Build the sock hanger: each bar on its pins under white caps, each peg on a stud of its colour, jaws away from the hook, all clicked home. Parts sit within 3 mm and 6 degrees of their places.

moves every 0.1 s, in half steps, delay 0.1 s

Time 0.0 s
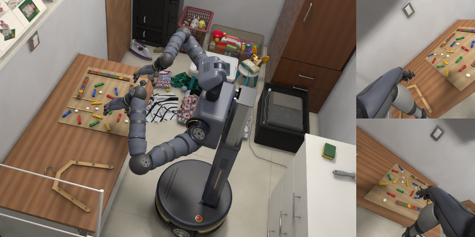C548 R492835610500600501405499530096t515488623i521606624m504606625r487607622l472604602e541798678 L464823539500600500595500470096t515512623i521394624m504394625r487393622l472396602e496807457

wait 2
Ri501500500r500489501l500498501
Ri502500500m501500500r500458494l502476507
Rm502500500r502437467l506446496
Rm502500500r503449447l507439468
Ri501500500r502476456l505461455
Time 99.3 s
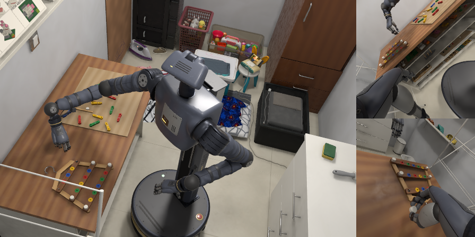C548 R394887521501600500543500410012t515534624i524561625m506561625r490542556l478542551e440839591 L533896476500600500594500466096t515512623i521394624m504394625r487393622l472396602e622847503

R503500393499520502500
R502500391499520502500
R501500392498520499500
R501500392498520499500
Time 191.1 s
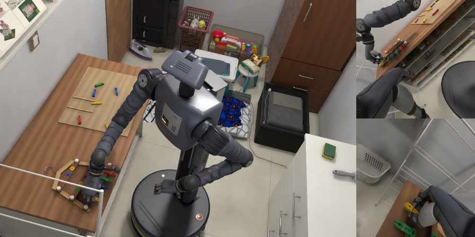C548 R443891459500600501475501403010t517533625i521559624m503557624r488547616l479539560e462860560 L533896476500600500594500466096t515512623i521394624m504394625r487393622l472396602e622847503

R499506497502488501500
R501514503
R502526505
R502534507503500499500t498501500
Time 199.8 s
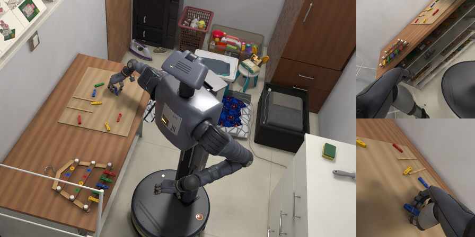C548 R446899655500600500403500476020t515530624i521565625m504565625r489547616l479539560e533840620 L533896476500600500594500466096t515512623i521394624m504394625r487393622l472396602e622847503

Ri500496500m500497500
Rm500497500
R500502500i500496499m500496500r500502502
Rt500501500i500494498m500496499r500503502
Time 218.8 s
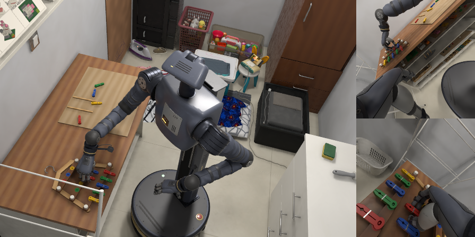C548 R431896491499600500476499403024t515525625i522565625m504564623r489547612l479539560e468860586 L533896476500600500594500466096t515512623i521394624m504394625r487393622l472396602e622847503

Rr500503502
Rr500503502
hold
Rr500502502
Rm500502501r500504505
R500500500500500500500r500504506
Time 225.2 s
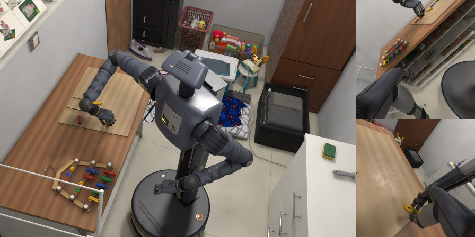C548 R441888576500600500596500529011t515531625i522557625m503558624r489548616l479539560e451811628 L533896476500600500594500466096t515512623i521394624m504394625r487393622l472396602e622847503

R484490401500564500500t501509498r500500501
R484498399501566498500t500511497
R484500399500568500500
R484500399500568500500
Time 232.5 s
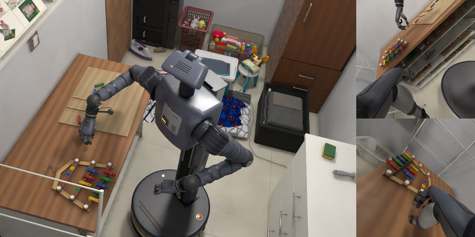C548 R424886553499600500477499403024t515527625i521566626m504566626r489548617l479539560e481832632 L533896476500600500594500466096t515512623i521394624m504394625r487393622l472396602e622847503

R495500611
R496502609
R496502609
R496500609e549500504
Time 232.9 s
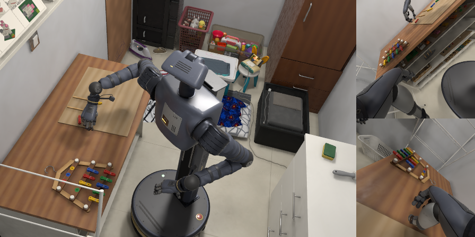C548 R423887575500600500477500403024t515527625i521566626m504566626r489548617l479539560e493826638 L533896476500600500594500466096t515512623i521394624m504394625r487393622l472396602e622847503

R498500609e544514494
R498500609e536520489
R496500609e521518488
R496502609
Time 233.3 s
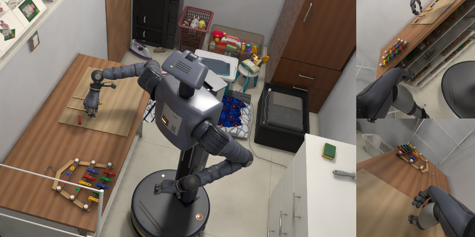C548 R422886602500600499477499403024t515527625i521566626m504566626r489548617l479539560e501830636 L533896476500600500594500466096t515512623i521394624m504394625r487393622l472396602e622847503

R496502609
R496500609502498501500
R496502609
R497506601
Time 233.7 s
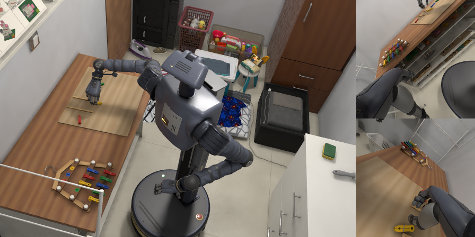C548 R421887623500600499477499403024t515527625i521566626m504566626r489548617l479539560e499828638 L533896476500600500594500466096t515512623i521394624m504394625r487393622l472396602e622847503

R497510588
R498518554
R498522525
R500516506
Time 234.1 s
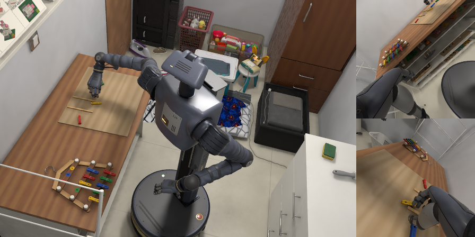C548 R421890636500600499478499403024t515527625i521566626m504566626r489548617l479539560e495827638 L533896476500600500594500466096t515512623i521394624m504394625r487393622l472396602e622847503

hold
hold
hold
R502508501
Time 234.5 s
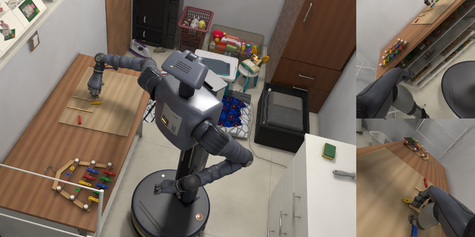C548 R421891636500600500478500403024t515527625i521566626m504566626r489548617l479539560e495827638 L533896476500600500594500466096t515512623i521394624m504394625r487393622l472396602e622847503

R503516499
R503522499
R500524500
R500522500
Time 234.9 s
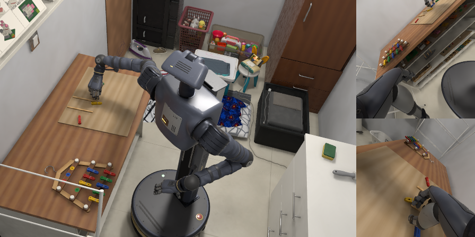C548 R421895636500600500478500403024t515527625i521566626m504566626r489548617l479539560e494829637 L533896476500600500594500466096t515512623i521394624m504394625r487393622l472396602e622847503

R500516500
hold
R499502496
R501500485
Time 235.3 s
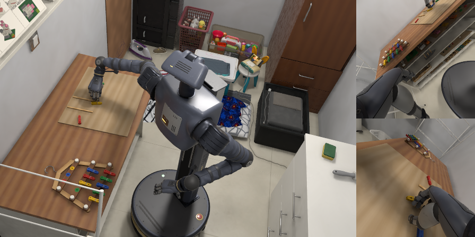C548 R421898636500600500478500403024t515527625i521566626m504566626r489548617l479539560e494830636 L533896476500600500594500466096t515512623i521394624m504394625r487393622l472396602e622847503

R504498476
R503500473
R498500474e506498502
R495500473
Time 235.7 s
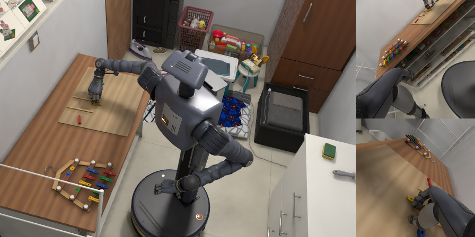C548 R421898631500600500478500403024t515527625i521566626m504566626r489548617l479539560e496830636 L533896476500600500594500466096t515512623i521394624m504394625r487393622l472396602e622847503

R494498475
R496488486
R500478494
R498476482
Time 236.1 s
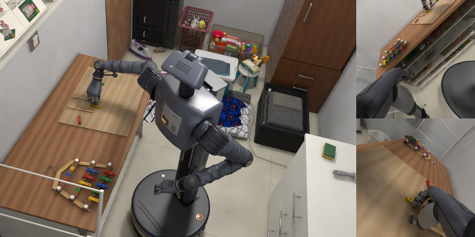C548 R420894627500600500478500403024t515527625i521566626m504566626r489548617l479539560e497830636 L533896476500600500594500466096t515512623i521394624m504394625r487393622l472396602e622847503

R492480468500502500500
R491490465
R493500472
R497504484
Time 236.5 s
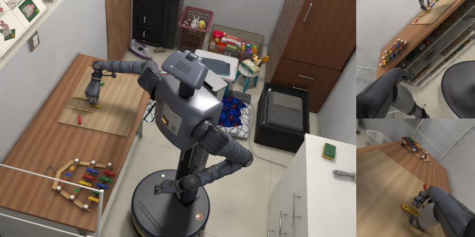C548 R419893620500600500477500403024t515527625i521566626m504566626r489548617l479539560e497830636 L533896476500600500594500466096t515512623i521394624m504394625r487393622l472396602e622847503

R499502496
hold
hold
R500506500498494499500
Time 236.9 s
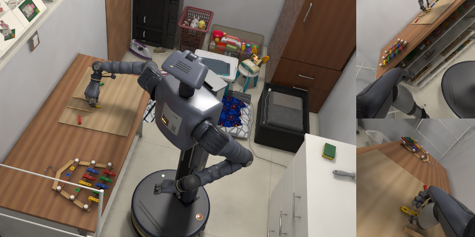C548 R419893620500600500477500403024t515527625i521566626m504566626r489548617l479539560e497830636 L533896476500600500594500466096t515512623i521394624m504394625r487393622l472396602e622847503

R500516500498488499500
R500522500500490500500
R502524501500494500500
R502520501500496500500
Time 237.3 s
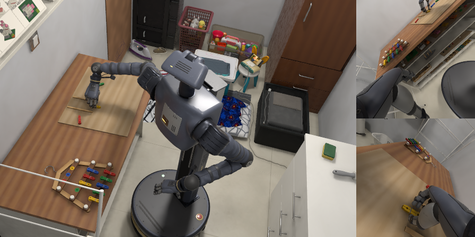C548 R419897620500600499483499401024t515527625i521566626m504566626r489548617l479539560e494832635 L533896476500600500594500466096t515512623i521394624m504394625r487393622l472396602e622847503

R500514500
R500508500
hold
Rr499501501
hold
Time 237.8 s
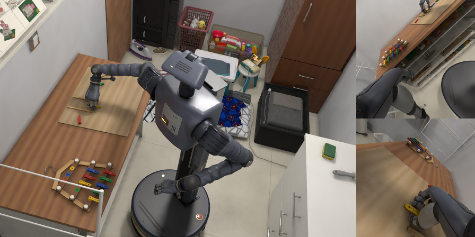C548 R419899620500600499484499401024t515527625i521566626m504566626r488547616l479539560e494832635 L533896476500600500594500466096t515512623i521394624m504394625r487393622l472396602e622847503

Rt500507499i500497500m499497500r499502502
Ri501495500m499496500
Ri501495499
Ri500494499m500495499r500503502
Ri500494498m500495498
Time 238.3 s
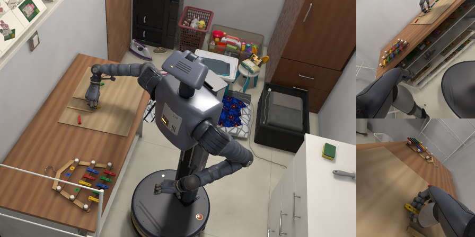C548 R419899620500600499484499401013t515533624i522560625m504561625r488547616l479539560e494832635 L533896476500600500594500466096t515512623i521394624m504394625r487393622l472396602e622847503

Rt501503500m500495499r500504502
Rt501505500i499494498m501495499
Rt502507499r500505502
Rt502508499
Rt502509498
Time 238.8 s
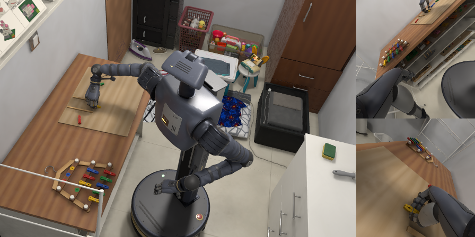C548 R419899620500600499484499401010t515533625i521558625m504559625r489549617l479539560e494832635 L533896476500600500594500466096t515512623i521394624m504394625r487393622l472396602e622847503

Rr499503502
hold
hold
R500492500
R501476498
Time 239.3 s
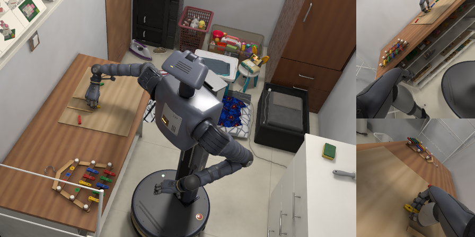C548 R419898620500600500484500401010t516533625i521558625m504559625r488550618l479539560e494832635 L533896476500600500594500466096t515512623i521394624m504394625r487393622l472396602e622847503

R498452487t499501499r501497499
R497438467t499501498r501495497
R495452435500502500500t498500498r501494497
R496474409501504498500t498504498r500498499e502500501
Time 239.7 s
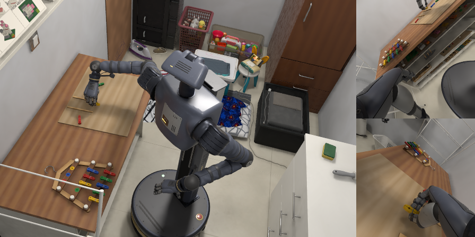C548 R419888612500600500484500401011t515530624i521556624m504557625r489546615l479539560e496830636 L533896476500600500594500466096t515512623i521394624m504394625r487393622l472396602e622847503

R493490398498504499500t499508497r500501501e495504496
R492496396498504499500t500510498e488512492
R492500396500504500500e482516490
R492500396500504500500e476516490
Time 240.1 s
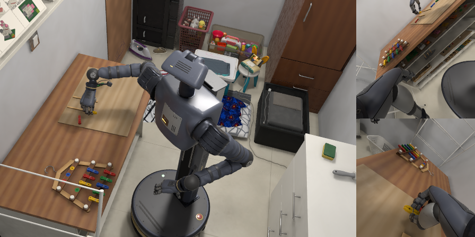C548 R417887590501600500481500402010t514532624i521557624m504558625r489547616l479539560e493832635 L533896476500600500594500466096t515512623i521394624m504394625r487393622l472396602e622847503

R492500396497504501500e471516486
R491500397497504501500
R493500398500504500500
R494500396500504500500
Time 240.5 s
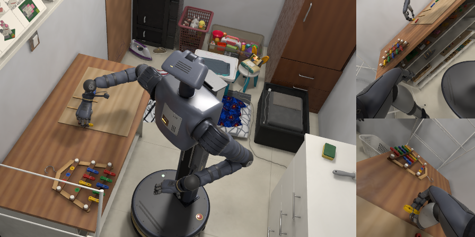C548 R416887567500600500478500403010t514532624i521557624m504558625r489547616l479539560e485835631 L533896476500600500594500466096t515512623i521394624m504394625r487393622l472396602e622847503

R494498396498504499500
R494498396498506499500
R492498396e451532453
R492500396499504502500e454538444
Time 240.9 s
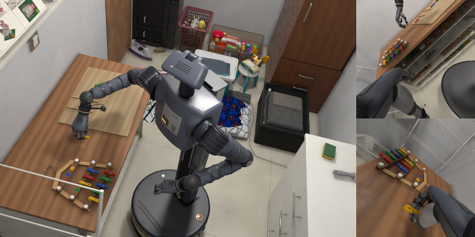C548 R414886543501600500475500403010t514532624i521557624m504558625r489547616l479539560e473840623 L533896476500600500594500466096t515512623i521394624m504394625r487393622l472396602e622847503

R493500398499504502500e457540436
R493500398498504499500
R494500396498504499500
R493502398500504500500
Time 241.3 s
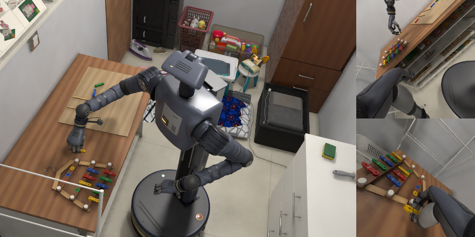C548 R413887518501600500471500404010t514532624i521557624m504558625r489547616l479539560e464849607 L533896476500600500594500466096t515512623i521394624m504394625r487393622l472396602e622847503

R492506406500504500500
R494512420
R498518451499502502500
R500522481
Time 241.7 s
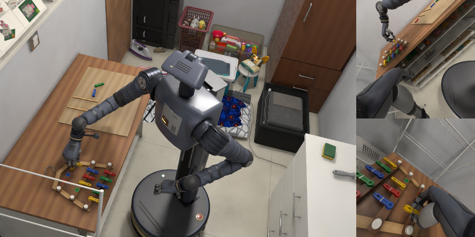C548 R412890503500600501469501405010t514532624i521557624m504558625r489547616l479539560e460854593 L533896476500600500594500466096t515512623i521394624m504394625r487393622l472396602e622847503

R501514498
R500506500
hold
R500500500
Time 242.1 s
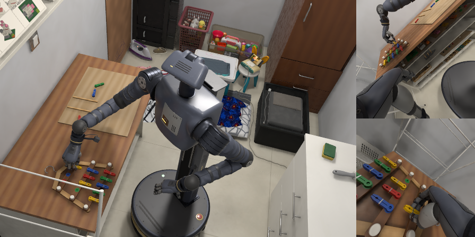C548 R412891503500600500469500405010t514532624i521557624m504558625r489547616l479539560e460854592 L533896476500600500594500466096t515512623i521394624m504394625r487393622l472396602e622847503

hold
R503502499498502499500
R503506497498504499500
R501508498
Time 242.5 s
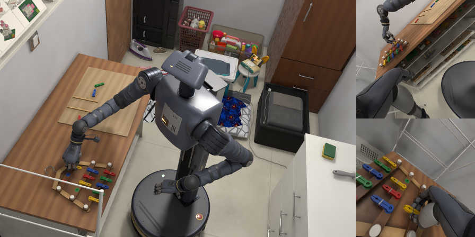C548 R412892503500600499468499405010t514532624i521557624m504558625r489547616l479539560e461855592 L533896476500600500594500466096t515512623i521394624m504394625r487393622l472396602e622847503

R500510500
R500520500
R500530500503500499500
R501534503t502504500r499504502
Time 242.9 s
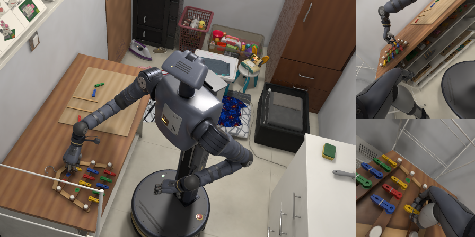C548 R412894502500600499468499405010t514532624i521557624m504557624r489544613l479539560e462855591 L533896476500600500594500466096t515512623i521394624m504394625r487393622l472396602e622847503

R502536507t503505501
R501538509t503504501r499505503
R500536511505502493500t503508499
R502534511t501510497r499505503
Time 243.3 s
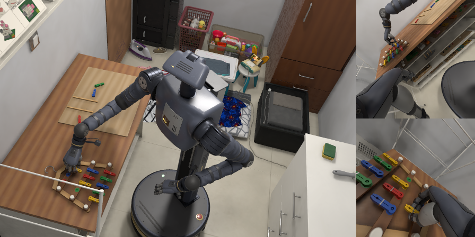C548 R412896502499600500467499405010t516531626i521556624m505556624r489543611l479539560e462856591 L533896476500600500594500466096t515512623i521394624m504394625r487393622l472396602e622847503

R503530510t499507497
R502518507501500496500
R499508504t499503499r500502502
R499506504499500496500t499506498
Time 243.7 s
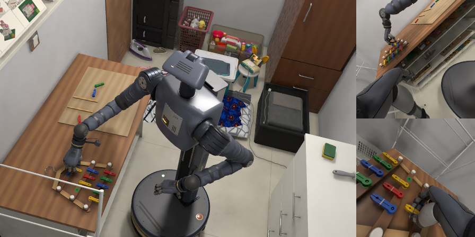C548 R412896502499600500467500405011t515531625i521557624m505557624r489544611l479539560e462856591 L533896476500600500594500466096t515512623i521394624m504394625r487393622l472396602e622847503

Rt498508497r500502502
Rt498511496
Rt498513496r500503502
Rt497501498i500503500m500503500r500505503
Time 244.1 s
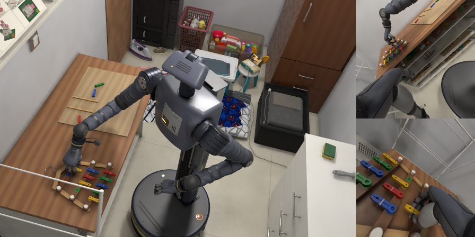C548 R412896502500600499467499406010t515532624i521557624m505557624r489544612l479539560e462856591 L533896476500600500594500466096t515512623i521394624m504394625r487393622l472396602e622847503

Rt497495499i499503500m501503500
Rt498494500i499503500m501503500r499505503
Rt500490501i499503500m501503500
Rt502496501i500503500m500503500
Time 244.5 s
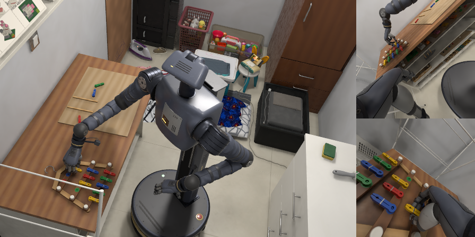C548 R412896502500600499467499406019t513526624i520560624m505560624r489545611l479539560e462856591 L533896476500600500594500466096t515512623i521394624m504394625r487393622l472396602e622847503

Rt502500501i500503500m500503500
Ri501503500m499503499
Rt501502500i501503500m499503500
Ri500503500m500504500
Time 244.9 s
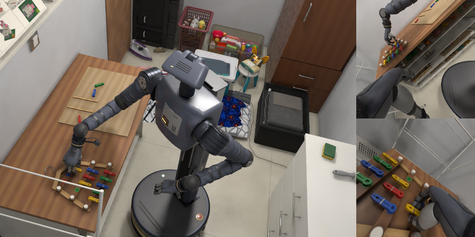C548 R412896502500600500467499406023t514526625i521564624m505564623r489545611l479539560e462856591 L533896476500600500594500466096t515512623i521394624m504394625r487393622l472396602e622847503

Ri500503500
Ri500503500m500503501r500504503
Ri500503500m500504501
Rm499504501r500503503
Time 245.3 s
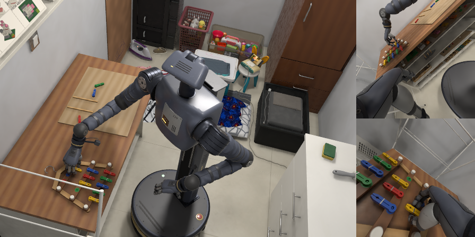C548 R412896502500600499467499406026t515526625i521568624m505567623r489545611l479539560e462856591 L533896476500600500594500466096t515512623i521394624m504394625r487393622l472396602e622847503

R500506500i500500499m499505501r500506507
R500500500
R501492498500500500500m500502501r499507507
R501484498m501498500r498511508e501502496
R499476497m501496499r496511506
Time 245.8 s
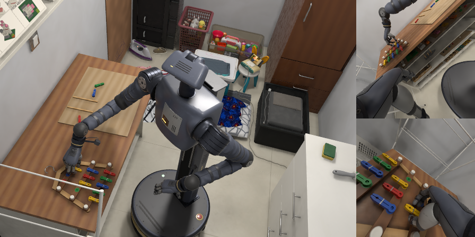C548 R412894502499600500467499406028t515526625i521568623m504571625r489548617l479539560e462856591 L533896476500600500594500466096t515512623i521394624m504394625r487393622l472396602e622847503

R500472500r498505502
R501470509t500501500i500499501m500498500r501496497
R503474541500504500500i500499502m499499501r502492496
R504480573500508500500
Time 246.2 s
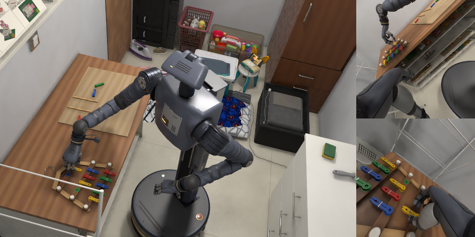C548 R412888503499600499467499406026t515526625i521568624m505567624r487553619l479539560e462854595 L533896476500600500594500466096t515512623i521394624m504394625r487393622l472396602e622847503

R508488594498510499500t500501500i500499501m499499501r501496498
R508496604498512499500
R509500607501512498500e550468581
R507500606503512499500e555468572
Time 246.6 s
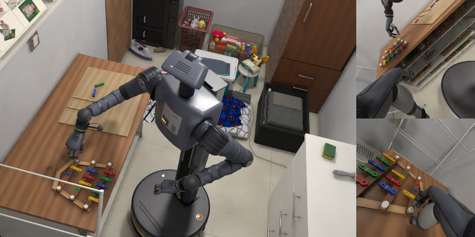C548 R414886525500600498459498409024t515527625i521567625m504566625r489548617l479539560e470848613 L533896476500600500594500466096t515512623i521394624m504394625r487393622l472396602e622847503

R507500606502512501500
R507502608500512500500
R507500608500512500500
R507500606503512499500
